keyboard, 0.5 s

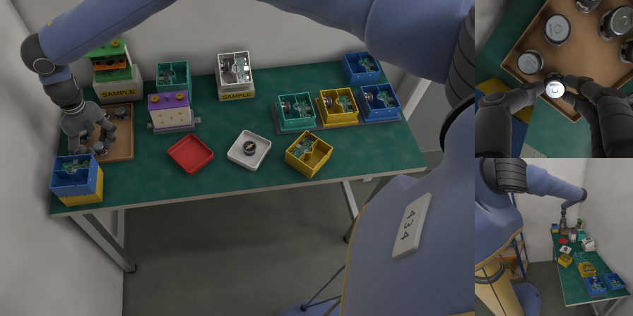R -433 936 622, -1 100 0, 68 0 73, 29, tips 0 -27 177, 15 25 178, -15 25 178. Base. Camera 980, -1 85 52, 100 1 0

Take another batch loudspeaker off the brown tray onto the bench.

> d34 r33 s20 e33 x15 thumb 0 2 -1 index 0 -2 -1 middle 0 -1 0
